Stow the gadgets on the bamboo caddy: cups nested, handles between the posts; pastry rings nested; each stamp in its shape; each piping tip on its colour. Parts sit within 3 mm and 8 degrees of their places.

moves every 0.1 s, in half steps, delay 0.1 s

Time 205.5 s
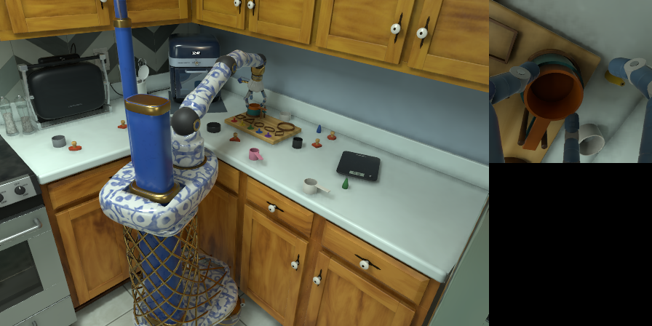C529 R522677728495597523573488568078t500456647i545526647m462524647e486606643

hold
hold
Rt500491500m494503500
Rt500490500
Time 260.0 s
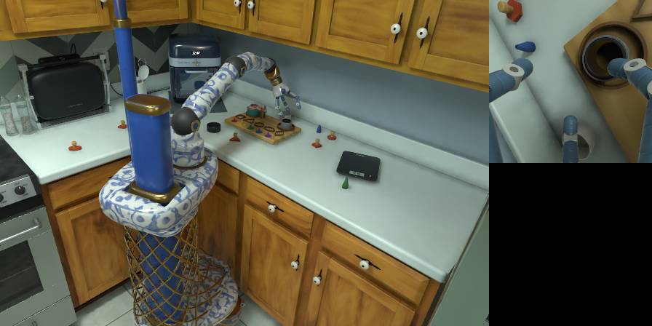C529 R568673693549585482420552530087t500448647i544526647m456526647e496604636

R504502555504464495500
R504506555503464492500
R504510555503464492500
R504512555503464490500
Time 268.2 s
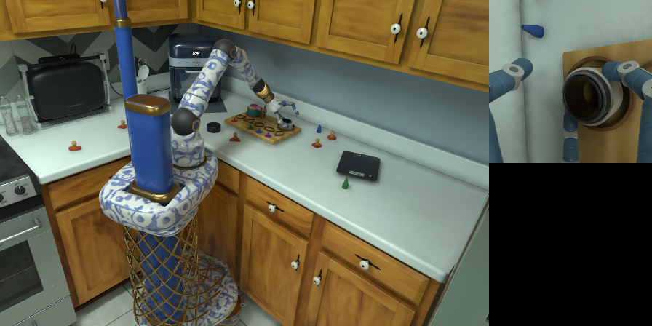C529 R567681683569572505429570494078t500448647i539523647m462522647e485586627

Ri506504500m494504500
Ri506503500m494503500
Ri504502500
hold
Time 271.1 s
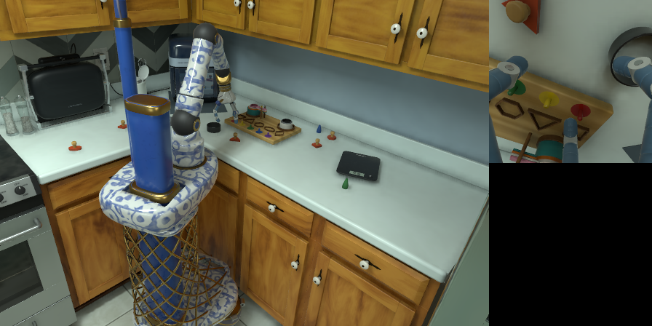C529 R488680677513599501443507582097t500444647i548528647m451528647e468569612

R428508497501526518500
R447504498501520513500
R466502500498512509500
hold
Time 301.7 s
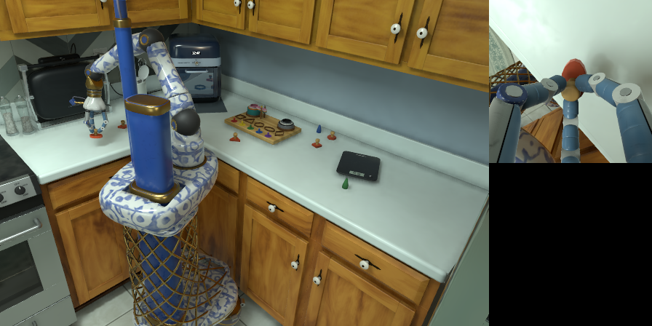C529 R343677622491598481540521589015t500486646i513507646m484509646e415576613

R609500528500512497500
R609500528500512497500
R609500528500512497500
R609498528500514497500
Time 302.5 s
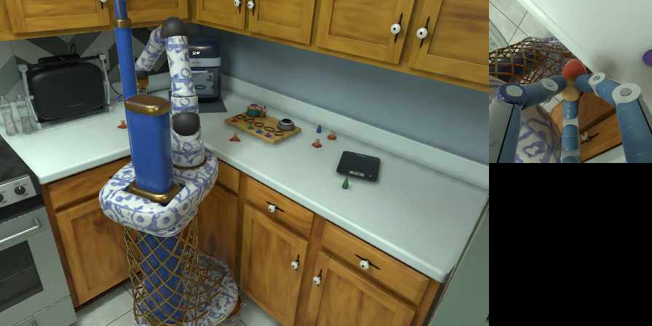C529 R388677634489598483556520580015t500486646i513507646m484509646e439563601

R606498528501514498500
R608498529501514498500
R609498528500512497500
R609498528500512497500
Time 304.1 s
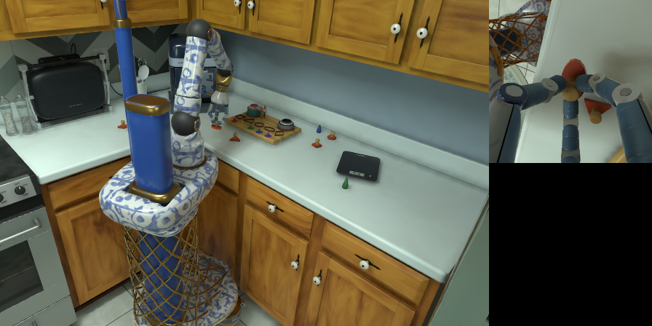C529 R478676658484598489582520554015t500486646i513507646m484509646e462564603

R608498529502512497500
R608498529502514497500
R608498529501514498500
R608500529501512498500
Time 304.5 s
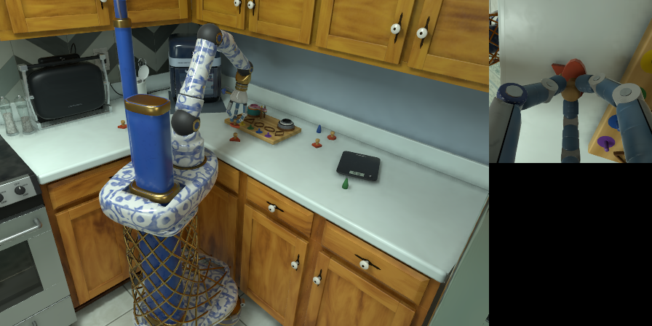C529 R500675664484598491587519546015t500486646i513507646m484510646e471569610

R608500529501512498500
R606500528501514498500
R606502528501514498500
R597508527502512497500
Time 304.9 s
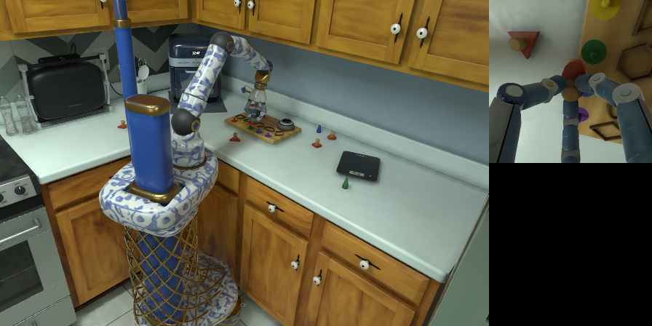C529 R523675669483598492591519537015t500486646i513507646m484510646e483577618

R582516523502510497500
R561520518501508498500
R543518512
R526512509501502498500
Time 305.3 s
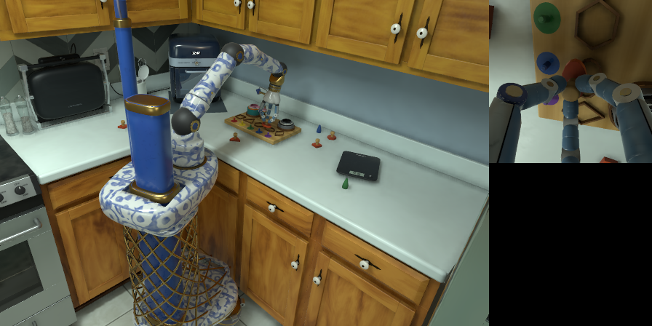C529 R539679674483598494593519531015t500486646i513507646m484510646e493588624

R515506506501502498500
R508502503
R504502501
R503500500501500498500
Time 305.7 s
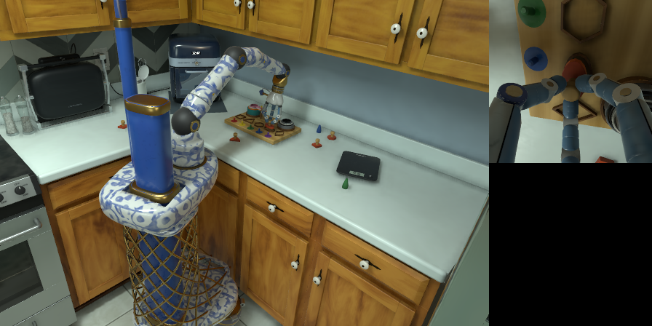C529 R542680675483598494593518531015t500486646i513507646m484510646e496592625

R502500501
hold
hold
hold
R499504502500502497500
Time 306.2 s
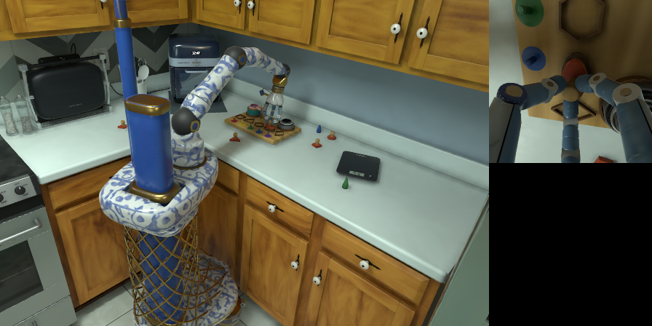C529 R542680675484598495594517531015t500486646i513507646m484510646e496592625

R498510503t499508497i489495495
R498510503500502497500
R500508500
R500506500
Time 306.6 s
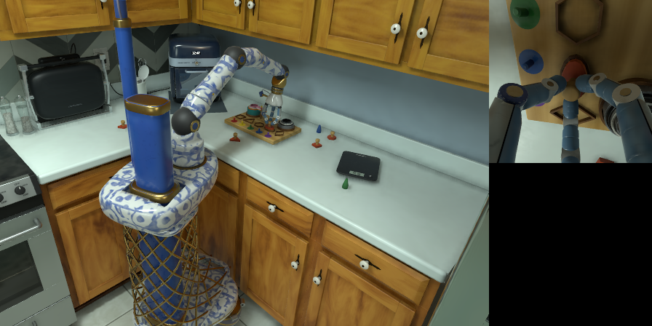C529 R542682675485599494594516529015t500486647i513508647m484510646e495592626

R500508500
R500510500
R499510502
Rt499508496i491496496m513493493
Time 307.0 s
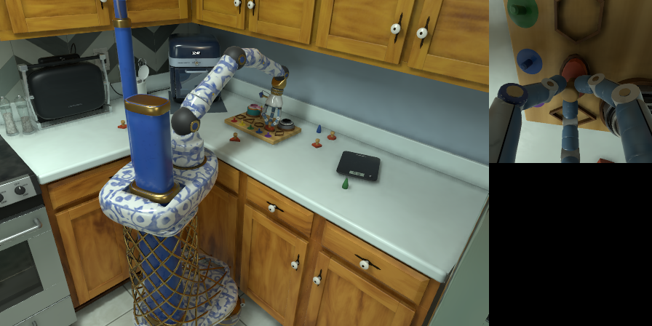C529 R542683675486599495594515529015t500486647i511507646m483509647e495592626

hold
hold
R499496502
R499488502t499508496i493497497m514493493
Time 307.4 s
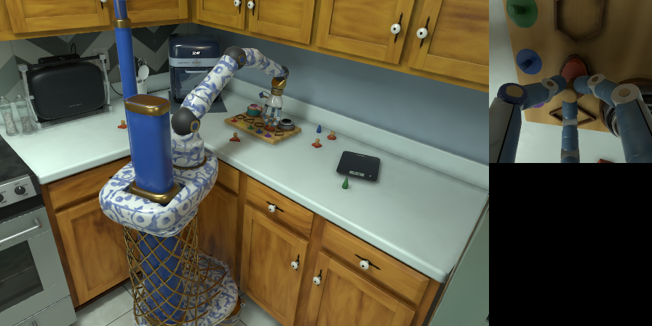C529 R542683675486599495594515529015t500486647i511507646m483509647e495592626

R499482502
R500480500
R500486500
Rt499507497
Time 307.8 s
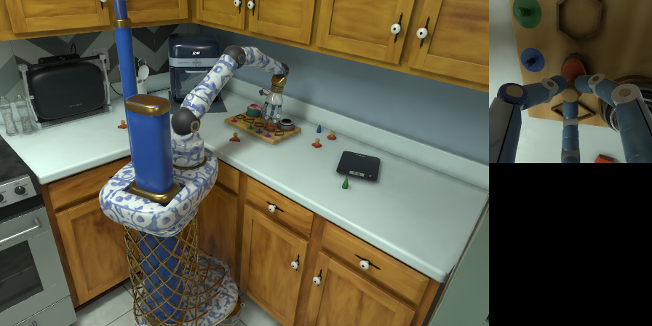C529 R542680675486599495594515529015t500487646i512507646m483510647e495591625

hold
hold
R500500500498502496500
R499500502496502495500
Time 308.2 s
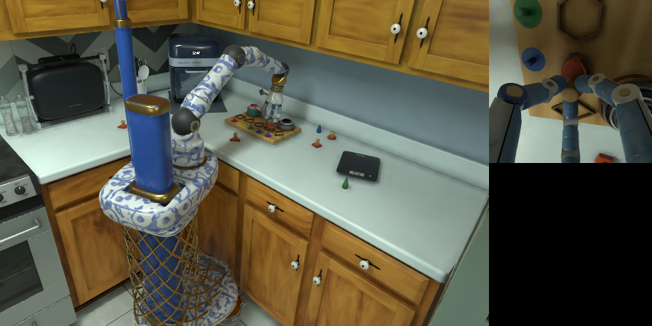C529 R542680675486599494594515529015t500486647i512507646m483510647e495591625

R497500500498502493500
R499502502498502493500
R500504500
R500506500497502498500
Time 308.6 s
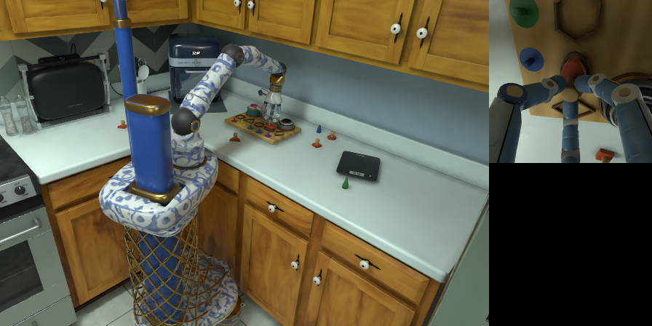C529 R542680676490599493596512527015t500486647i512507646m483510647e493590626

R500506500
R500504500
hold
hold
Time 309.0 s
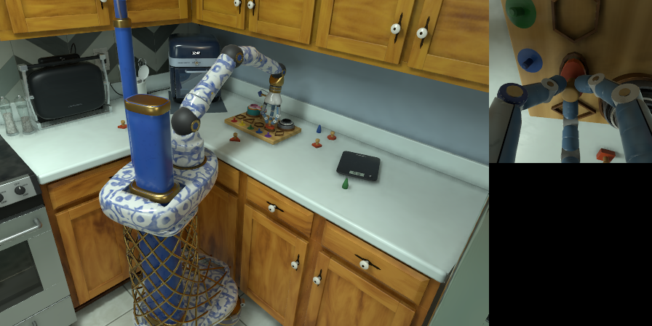C529 R542681675491599491596511526015t500486647i512507646m483510647e493591627

hold
R500502500502500501500
R500504500
R501506498
R500506500
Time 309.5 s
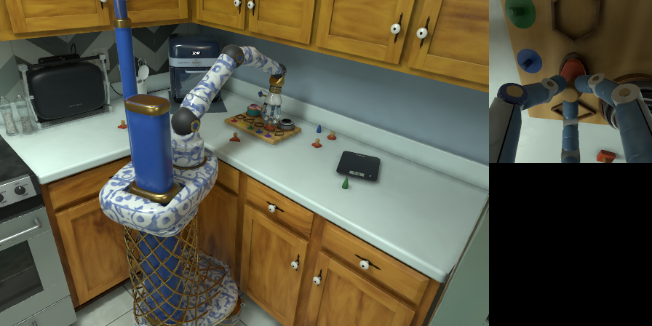C529 R542682675490599492596512526015t500486647i512507646m483510647e493591627

R500508500
R500508500
R500508500
R500506500
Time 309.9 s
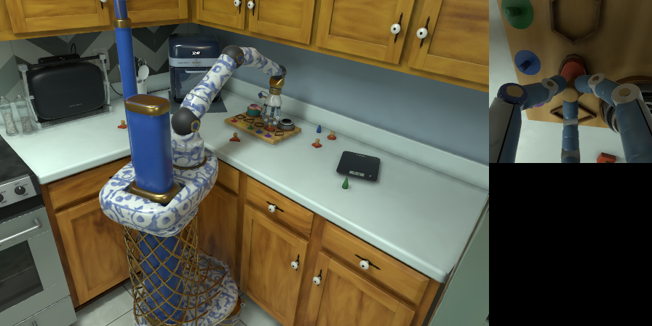C529 R542683675490599492596512526015t500486647i512507646m483510647e493591627

hold
hold
Rt500497500i502501500m498501500
hold
Rt500497499m498501499
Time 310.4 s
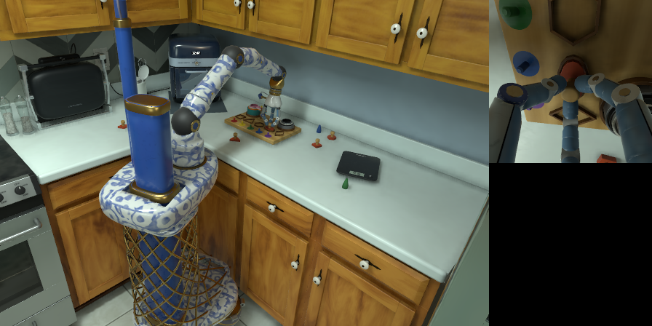C529 R542684675490599492596512526016t500486647i512507646m483510647e493592627

Rt500497499i502502499m498502499
Rt500497500i502502500m497502500
Rt500496500i502502500
Rt500495500i503501500m497501501
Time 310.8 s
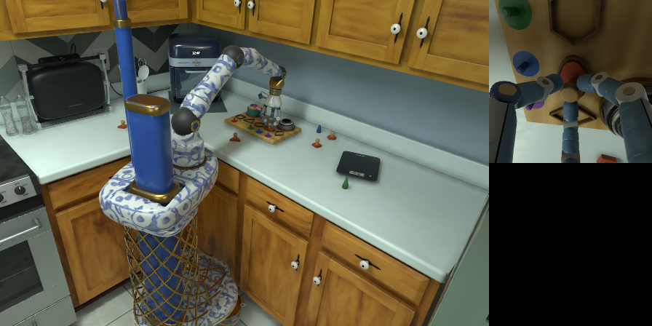C529 R542684675490599492596512526023t500482646i515509646m480512646e493592627

Rt500495500i503501500
Rt500494501i503501500
Ri504502500
hold
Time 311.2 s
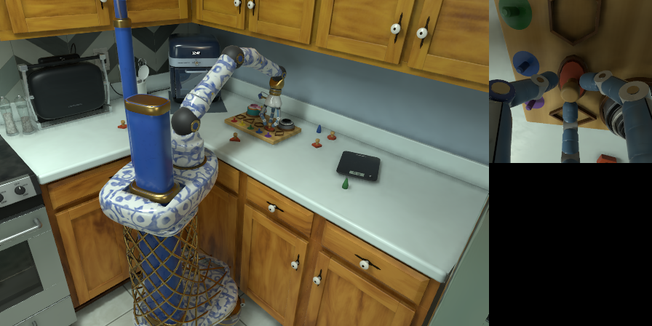C529 R542684675490599492596512526031t500476646i518510646m478513647e493592627

Ri504502501
R500498500t500501500i502501501m501500500
R498488499
R497478498
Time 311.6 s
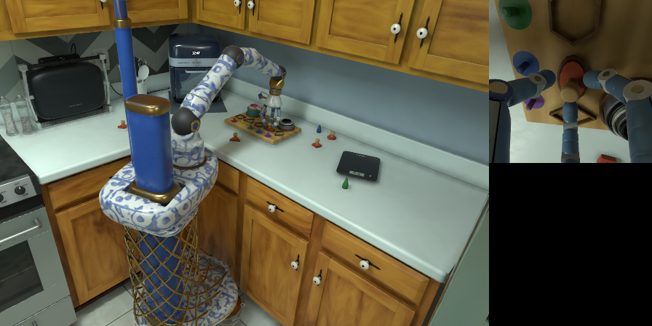C529 R542684675490599492596512526035t500474647i521512647m478513647e493592627

R486470492500504500500
R471470486501508498500
R445478474502514497500
R423492463502518494500
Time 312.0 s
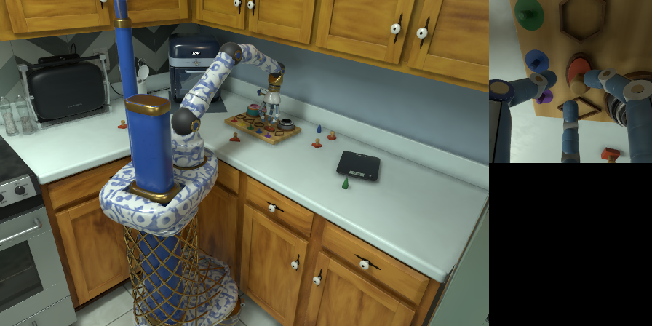C529 R539679674491599493596511524034t500475647i522512647m478513647e490587625

R409504455503522492500
R405510453503524492500
R404512452502524494500
R405514453502522494500
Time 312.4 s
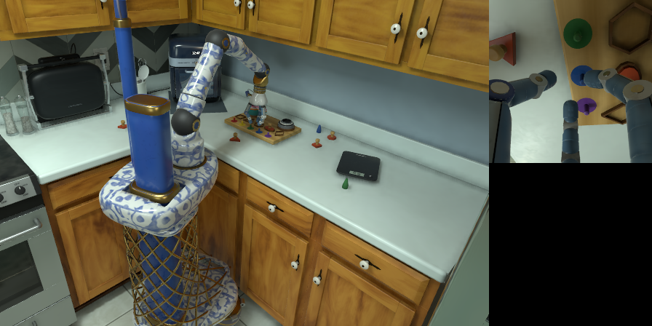C529 R522679666495600497599505509034t500475647i522512647m478513647e477574616

R412512458504522495500
R424510462502520497500
R446506473501514498500
R467504484500508500500
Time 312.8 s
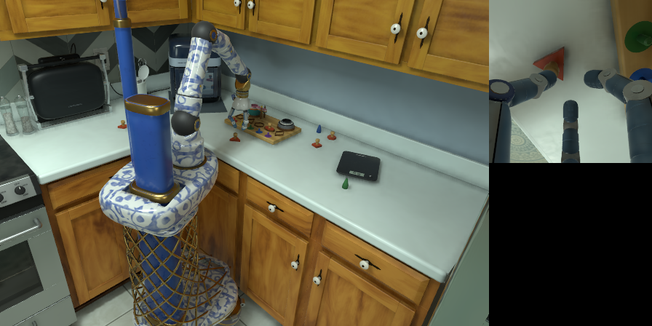C529 R503681657500600500600500493034t500475647i522512647m479513647e466566607

R484502491
hold
R500500500500500500500
hold
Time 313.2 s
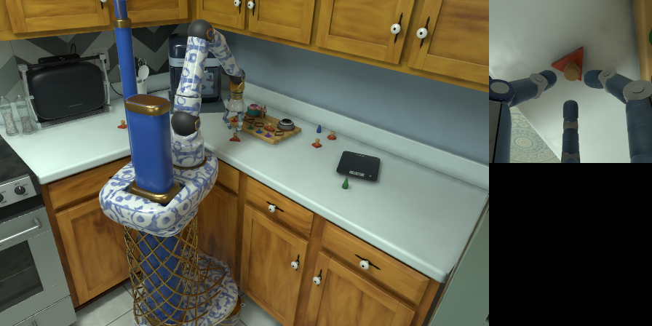C529 R499682654500600500599500489034t500475647i522512647m479513647e463565604

hold
R500506503
R502516504
R502530504
R500540503
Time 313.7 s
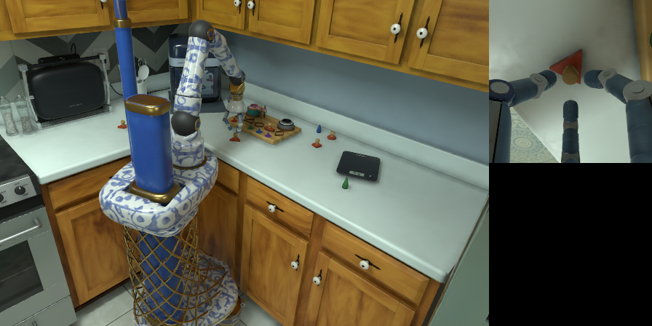C529 R499684655500600500599500489034t500475647i522512647m479513647e464565606

R500536500
R500524500
R500510500
R500504500
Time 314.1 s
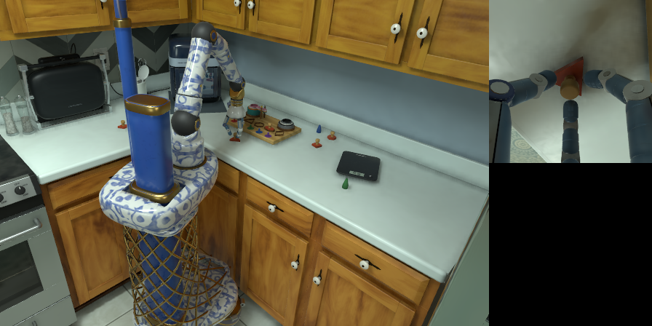C529 R499691655500600500599500489034t500475647i522512647m479513647e466568610

hold
hold
Rt500503500i497498500m502498500
Rt500505500i495497500m504497500
Rt500505500m504497500
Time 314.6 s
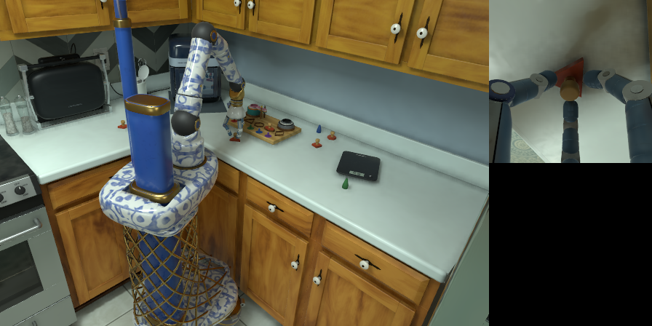C529 R499691655500600500599500489032t500476647i521512647m479512647e466568611

Rt500505500i495497500m505497500
Rt500505500i495497500m505498500
Rt500505500i495497500m505498500
Rt500505500i495497500m505497500
